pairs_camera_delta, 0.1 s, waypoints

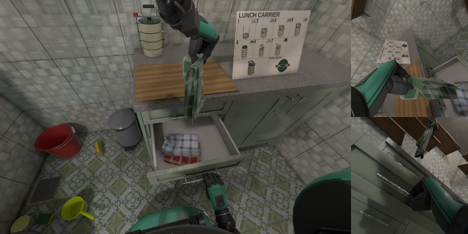R 140 290 614, -20 -28 94, -9 -95 -30, 0, tips 15 47 122, 17 55 126, 4 47 123, -12 48 121, -28 60 109. L 69 -160 381, 0 43 90, -92 34 -16, 0, tips 15 -39 125, 17 -53 126, 6 -45 63, -10 -43 56, -22 -42 51. Base. Head -12 42. Camera 1292, 3 -65 -76

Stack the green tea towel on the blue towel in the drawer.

R: position x=+1 y=-1 z=-2 rotation rx=-0.2 ry=-0.3 rz=-0.1 thumb thumb_x=+5 thumb_y=+26 thumb_z=-15 index index_x=+3 index_y=-18 index_z=-8 middle middle_x=+0 middle_y=-3 middle_z=-2 ring ring_x=+1 ring_y=-4 ring_z=-2 little little_x=+1 little_y=-3 little_z=+0 | L: position x=+24 y=+33 z=+8 rotation rx=+0.3 ry=+0.2 rz=-0.3 thumb thumb_x=+2 thumb_y=-22 thumb_z=-9 index index_x=+3 index_y=+22 index_z=-10 middle middle_x=+0 middle_y=+0 middle_z=+0 ring ring_x=+0 ring_y=+0 ring_z=+0 little little_x=+0 little_y=+0 little_z=+0 | base forward=+0 left=+0 turn_left=+0.0 | head pan=+0.1 tilt=-0.2
